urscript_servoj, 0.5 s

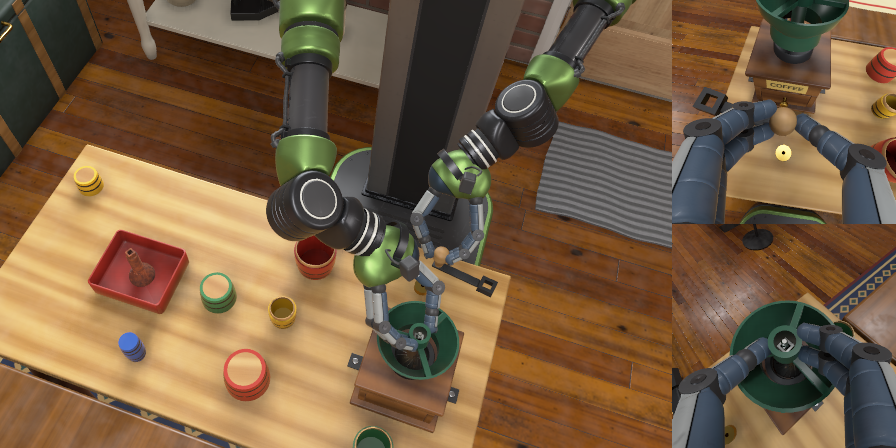R joints -18 20 55 61 -77 20, 594 103 194, 46 60 -66, 80 -60 1, 22, tips 0 -19 145, 12 20 146, -12 20 146. L joints -17 -24 95 62 -26 46, 444 106 155, 77 6 -64, 8 -100 0, 15, tips 0 17 145, 12 -15 146, -12 -15 145. Torso joints 840. Base. Camera 927 78 990, -49 -14 -86, -32 95 3
servoj([-0.3075, 0.3572, 0.9643, 1.0662, -1.3442, 0.3458]) # right
rq_move(211) # right
set_thumb([0.000, -0.019, 0.145]) # right
set_index([0.012, 0.020, 0.146]) # right
set_middle([-0.012, 0.020, 0.146]) # right
servoj([-0.2996, -0.4197, 1.6617, 1.0762, -0.4500, 0.7971]) # left
rq_move(225) # left
set_thumb([0.000, 0.017, 0.145]) # left
set_index([0.012, -0.015, 0.146]) # left
set_middle([-0.012, -0.015, 0.145]) # left
set_torso([0.840])
set_base([0.000, 0.000, 0.0000])

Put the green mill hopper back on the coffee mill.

servoj([-0.3062, 0.3759, 0.8900, 1.0781, -1.3189, 0.2945]) # right
rq_move(240) # right
set_thumb([0.000, -0.006, 0.140]) # right
set_index([0.012, 0.010, 0.142]) # right
set_middle([-0.012, 0.007, 0.142]) # right
servoj([-0.3002, -0.4203, 1.6623, 1.0753, -0.4495, 0.7978]) # left
rq_move(255) # left
set_thumb([0.000, 0.001, 0.139]) # left
set_index([0.012, -0.004, 0.141]) # left
set_middle([-0.012, -0.004, 0.141]) # left
set_base([0.000, 0.000, 0.0002])
